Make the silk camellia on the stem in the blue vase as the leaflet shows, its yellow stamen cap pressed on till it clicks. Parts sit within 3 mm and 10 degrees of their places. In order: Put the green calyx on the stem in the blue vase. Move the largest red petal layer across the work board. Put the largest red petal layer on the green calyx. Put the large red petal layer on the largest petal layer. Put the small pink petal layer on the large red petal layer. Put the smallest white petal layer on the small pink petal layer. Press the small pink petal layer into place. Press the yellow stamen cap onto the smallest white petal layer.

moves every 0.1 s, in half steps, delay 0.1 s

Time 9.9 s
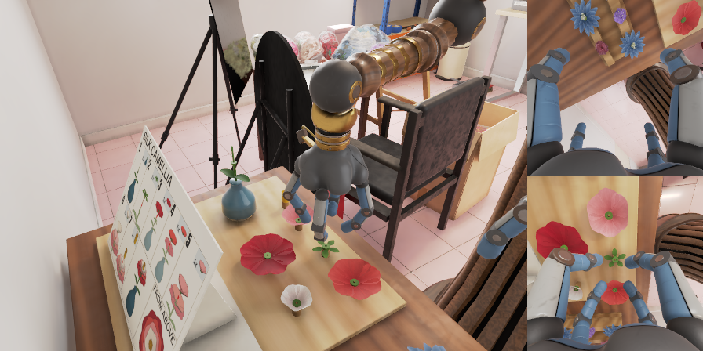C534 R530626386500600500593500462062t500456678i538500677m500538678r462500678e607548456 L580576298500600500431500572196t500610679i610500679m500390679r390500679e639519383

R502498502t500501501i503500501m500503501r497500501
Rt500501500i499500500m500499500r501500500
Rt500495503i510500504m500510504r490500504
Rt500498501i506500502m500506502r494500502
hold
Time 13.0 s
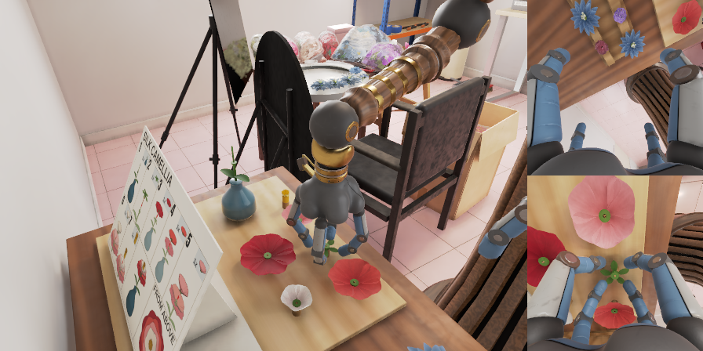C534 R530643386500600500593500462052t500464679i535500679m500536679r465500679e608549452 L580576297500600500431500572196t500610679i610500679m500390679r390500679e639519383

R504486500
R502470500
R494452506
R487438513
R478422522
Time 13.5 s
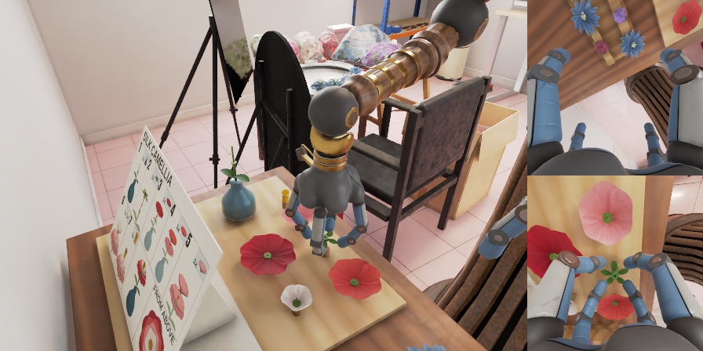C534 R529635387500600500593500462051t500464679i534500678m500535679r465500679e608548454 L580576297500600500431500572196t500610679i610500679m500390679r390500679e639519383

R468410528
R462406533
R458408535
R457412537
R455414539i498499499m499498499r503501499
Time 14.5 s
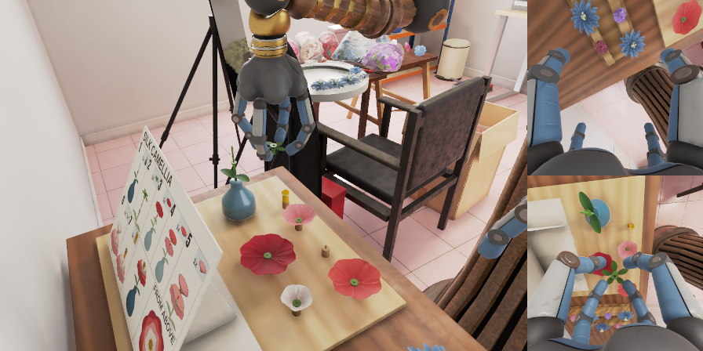C534 R503590408500600500593500462051t500464679i534499678m500535678r465500679e590542463 L580576298500600500431500572196t500610679i610500679m500390679r390500679e639519383

R428460559e435458539
R430474557e432442557
R436486555i498500499e433432569
R453498542e453450548
R474506526
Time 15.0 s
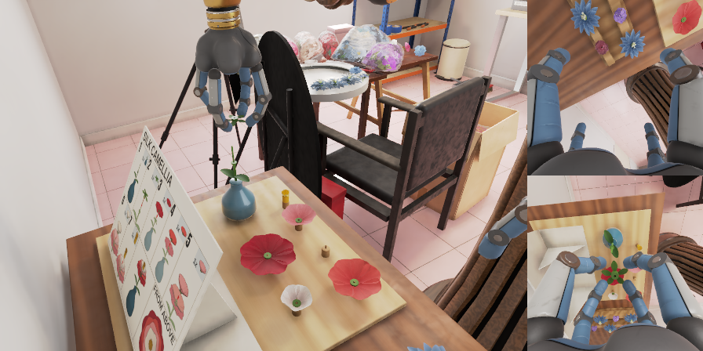C534 R483583424500600501593500462050t500465678i534499678m500535678r466500679e572528477 L580576297500600500431500572196t500610679i610500679m500390679r390500679e639519383

R491506509
R500500502
hold
hold
R504514504
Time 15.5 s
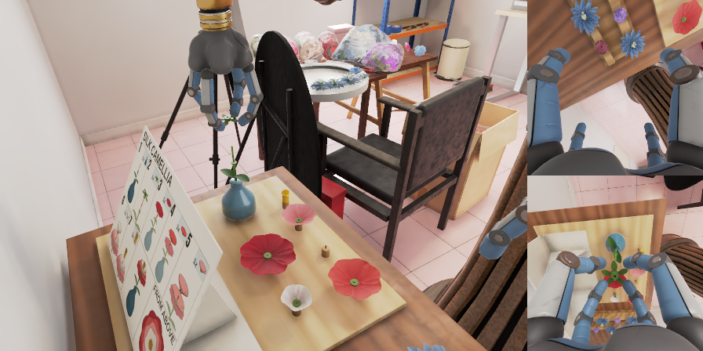C534 R481584426500600500593500462050t500465678i534499678m500535678r466500679e570525480 L581576297500600500431500572196t500610679i610500679m500390679r390500679e639519383

R504530506
R504544506
R502550504
R502544502e505510488
R504530500e503510488
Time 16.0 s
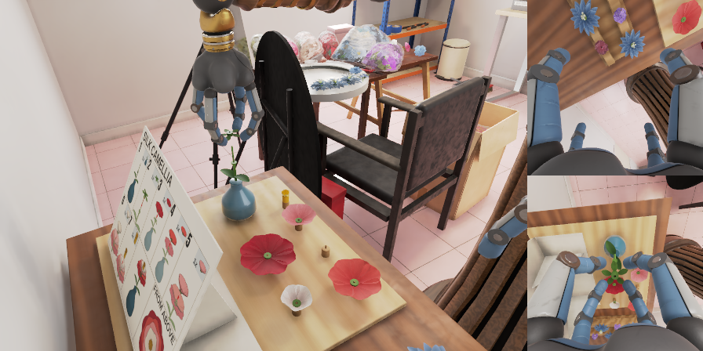C534 R481595427500600500593500462050t500465678i534499678m500535678r466500679e572527479 L580576298500600500431500572196t500610679i610500679m500390679r390500679e639519383

R506516498
R506508498
R506504498
R504504496
R504502496i499501500r503499499
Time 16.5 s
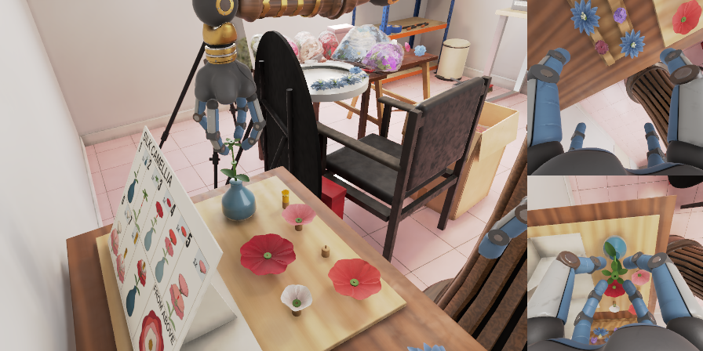C534 R481599426500600500593500462050t500465678i534499678m500535678r466500679e573529477 L581575297500600500431500572196t500610679i610500679m500390679r390500679e639519383

R506502496
R504502500
R502502502
hold
Rr503500499
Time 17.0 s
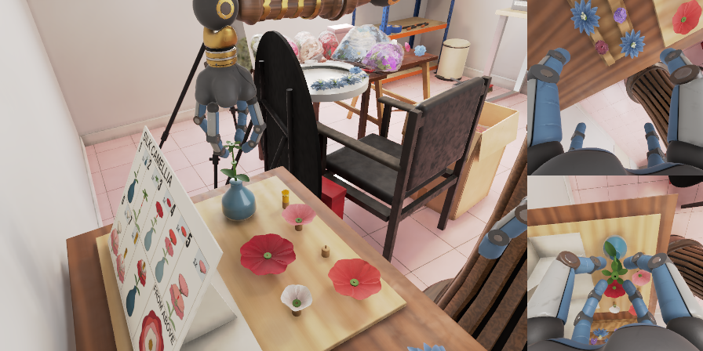C534 R481600426500600500593500462050t500465678i534500678m500535678r466499679e573529477 L580576297500600500431500572196t500610679i610500679m500390679r390500679e639519383

hold
Rr503501499
R504500502
R504512502i499499500
R502524500
R502530500
R504530502
R504526500e501504488
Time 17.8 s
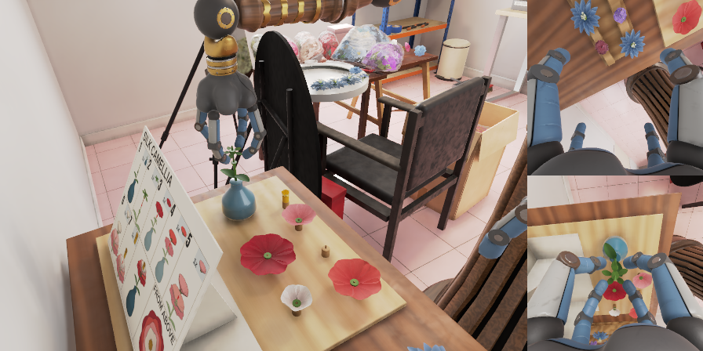C534 R481605426500600500592500462050t500465678i534500678m500535678r466500679e573529476 L581576297500600500431500572196t500610679i610500679m500390679r390500679e639519383

R504520500m500499500r502500499e499504488
R504510500t500501500r501500500
Rt500499500i501500500m500501500r499500500
Rt500498500i502500500m500501500r498500500
Rt500497500i503500500m500502500r498500500
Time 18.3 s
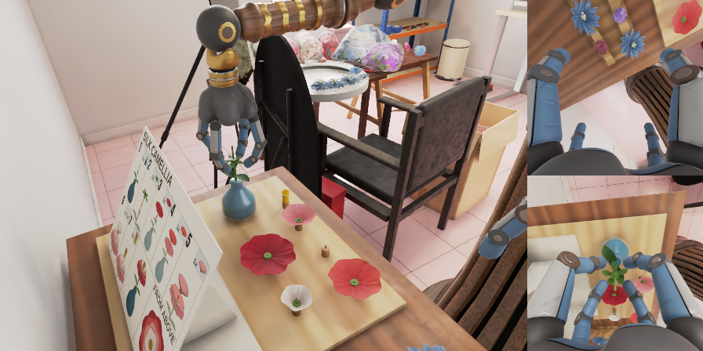C534 R481610426500600500593500462050t500465678i534500679m500535679r466500679e574530475 L580576297500600500431500572196t500610679i610500679m500390679r390500679e639519383

Rt500497500i503500500m500503500r497500500
Rt500497500i504500500m500504500r496500500
hold
Ri504500500m500503500r496500500
Rt500499500
hold
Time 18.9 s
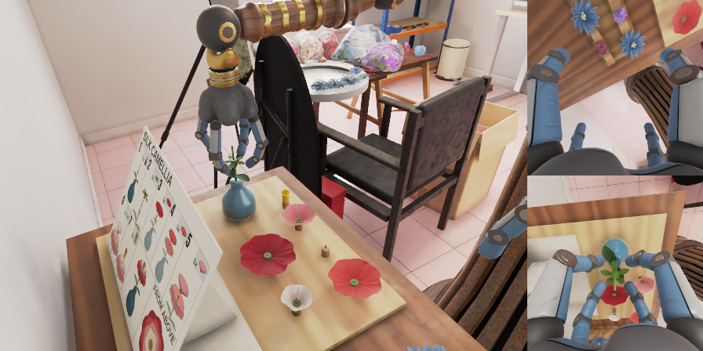C534 R481610426500600500593500462060t500460678i540500679m500540679r460500679e574530475 L580576297500600500431500572196t500610679i610500679m500390679r390500679e639519383

hold
Rt500499501
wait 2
R502476500t500494500i506500500m500506500r494500500
R504456500t500489500i512500500m500512500r488500500
R504452498t500484500i516500500m500516500r484500500
R507458489t500483500i518500500m500518500r482500500e492496499
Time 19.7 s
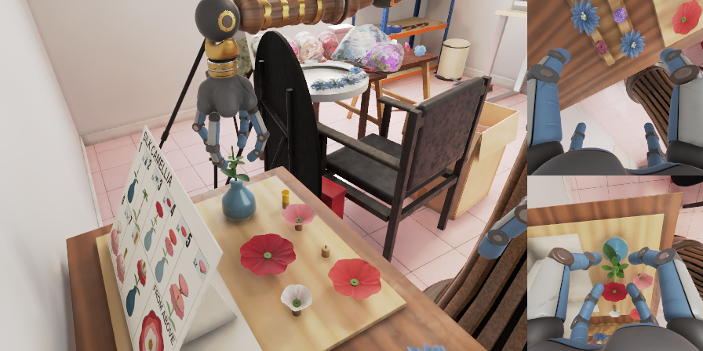C534 R481604426500600500592500462078t500451679i549500679m500548679r451500679e574529476 L580576297500600500431500572196t500610679i610500679m500390679r390500679e639519383

R516472469500498500500t500482500i518500500m500519500r482500500
R526490444500496500500i513500500r487500500
R532506423500492500500r492500500
R538518411500488500500e491512461
R539530409500486500500e493514454
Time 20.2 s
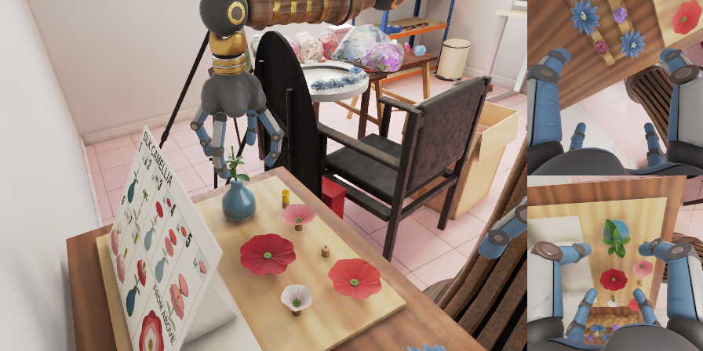C534 R487601412499600500594500466119t500430679i569500679m500569679r431500679e573530473 L580576297500600500431500572196t500610679i610500679m500390679r390500679e639519383

R540542413500486500500e493512456
R538552417500486500500e493510456
R534558421498486500500e493510454
R531560432498488500500
R528560442500492502500
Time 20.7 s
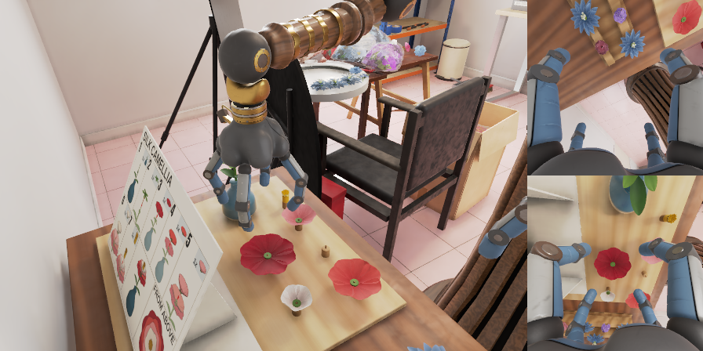C534 R495614390500600500598500478120t500430679i569500679m500570679r430500679e572534461 L580576297500600500431500572196t500610679i610500679m500390679r390500679e639519383

R519550462500496502500
R511536481
R504516496
R504502500
hold
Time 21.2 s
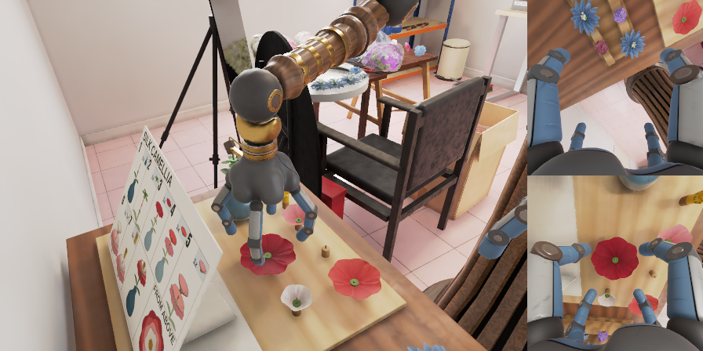C534 R499626381500600501598500482120t500430679i569500679m500570679r430500679e570535454 L580576297500600500431500572196t500610679i610500679m500390679r390500679e639519383

hold
hold
R502498500
hold
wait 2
R502502500e500506494 L504502500
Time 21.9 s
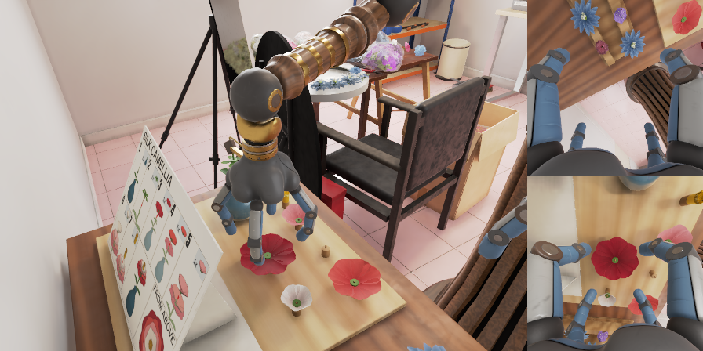C534 R499626381500600500598500482120t500430679i569500679m500570679r430500679e571535455 L580576297500600500431500572196t500610679i610500679m500390679r390500679e639519383

R502514500e500520494 L504516500e494512500
R504532500e498532498 L504532500e494528500
R504542502e496538498 L502544500e496540498
R502542502e496540498 L502544500e498542496
R502536500e496538498 L504536500e496538498
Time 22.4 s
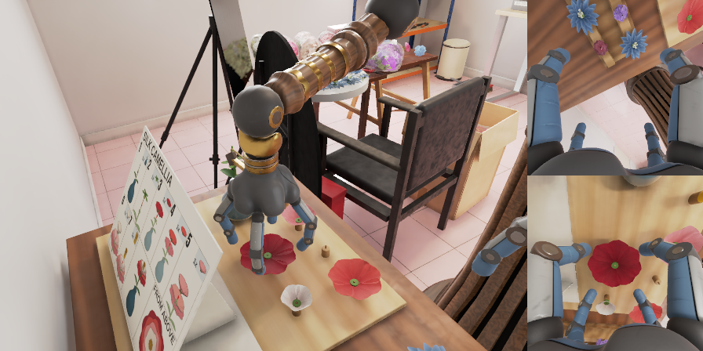C534 R499633381500600500598500482120t500430679i569500679m500570679r430500679e571542454 L581582297500600500431500572196t500610679i610500679m500390679r390500679e638525383

R504522500e496530498 L504522502e496528498
L504508502
hold
hold
hold
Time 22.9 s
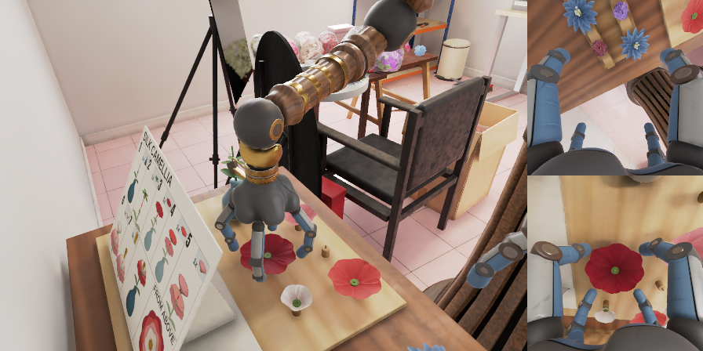C534 R499638381500600500598500482120t500430679i569500679m500570679r430500679e571548454 L581588298500600500431500572196t500610679i610500679m500390679r390500679e638531384

hold
R500510500
R500518500t500503500i497500500m500497500r503500500
R502512500t500505500i495500500m500495500r505500500
Rt500505500
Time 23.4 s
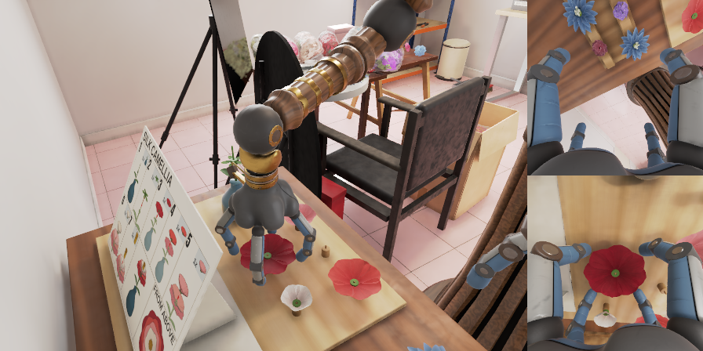C534 R499641381500600500598500482119t500431679i569500679m500569679r430500679e571548454 L581588297500600500431500572196t500610679i610500679m500390679r390500679e638531383

Rt500505500i495500500m500495500r505500500
Rt500505500i500501500m500495500r501500500
Rt500505500m500495500
Rt500506500m500501500
Rt500502499i495500499m500497499r504500499
Rm500496499
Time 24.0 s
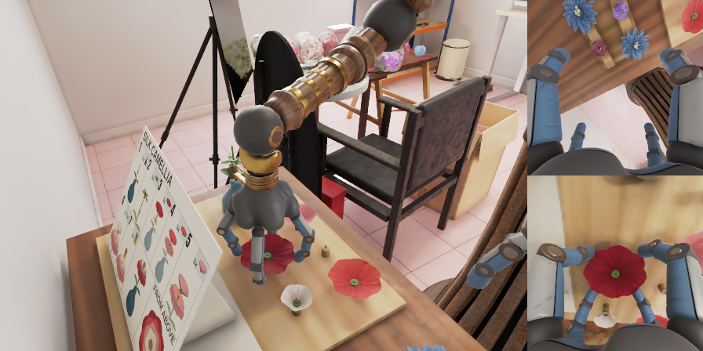C534 R499641381500600500598500482106t500439679i566500679m500565679r434500679e571548453 L581588298500600500431500572196t500610679i610500679m500390679r390500679e638531383

Rm500495499
Ri497500500m500496500r503501500
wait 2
R504486500
R504470502
R500450506
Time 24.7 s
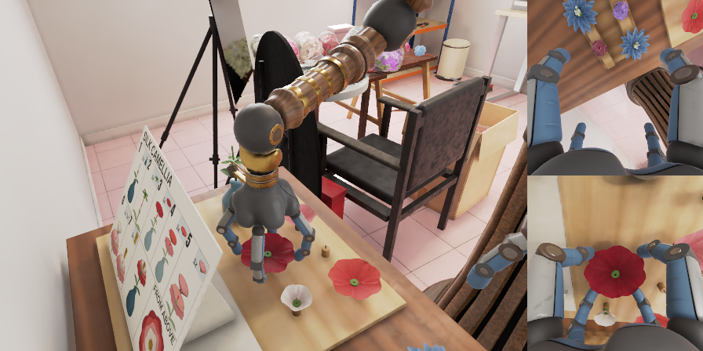C534 R499639381500600500598500482105t500439679i565500679m500564679r435500679e571548454 L581588297500600500431500572196t500610679i610500679m500390679r390500679e638531383

R499434512e495494516
R496416522e496492522
R494404529e490486529
R493400535e484480531
R493400537e482480531
